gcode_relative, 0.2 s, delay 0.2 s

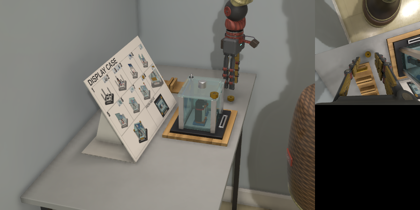R 328 -434 86, 0 0 -100, 49 87 0, 50. Base. Camera 527 1096 794, 5 -88 -47, -100 -4 -3

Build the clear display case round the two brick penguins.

G91 G1 X0.2 Y0.0 Z-2.1
